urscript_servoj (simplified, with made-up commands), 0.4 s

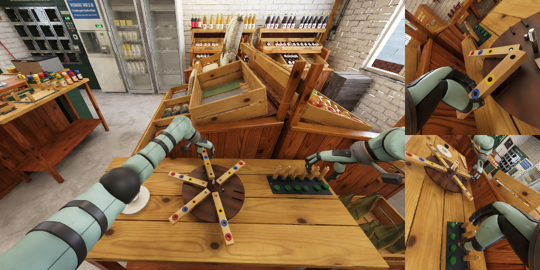R joints 25 89 -17 103 129 -69 -15, 449 -378 1012, 0 0 -100, 64 77 0, 42, tips 13 12 105, 17 67 106, 4 67 105. L joints 72 10 -29 37 93 -84 -30, 615 -9 912, -1 0 -100, -22 98 1, 18, tips 14 -23 104, 19 -54 105, 4 -54 105. Torso joints 271. Base. Head 1 32. Camera 135 -1 1412, 79 1 -61, 1 -100 0
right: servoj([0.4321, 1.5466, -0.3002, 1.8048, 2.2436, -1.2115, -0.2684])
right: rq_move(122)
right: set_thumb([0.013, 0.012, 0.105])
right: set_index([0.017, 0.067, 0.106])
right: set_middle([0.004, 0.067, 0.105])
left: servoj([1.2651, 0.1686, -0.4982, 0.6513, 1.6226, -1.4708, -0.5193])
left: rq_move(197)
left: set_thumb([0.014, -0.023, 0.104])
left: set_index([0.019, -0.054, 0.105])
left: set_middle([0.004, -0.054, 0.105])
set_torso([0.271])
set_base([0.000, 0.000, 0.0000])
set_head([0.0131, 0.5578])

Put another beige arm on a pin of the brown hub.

right: rq_move(121)
right: set_middle([0.004, 0.066, 0.105])
left: servoj([1.2549, 0.1619, -0.5002, 0.6392, 1.6098, -1.4490, -0.5379])
left: rq_move(244)
left: set_thumb([0.016, -0.046, 0.096])
left: set_index([0.017, -0.038, 0.100])
left: set_middle([0.004, -0.046, 0.102])
set_base([0.000, 0.000, 0.0001])
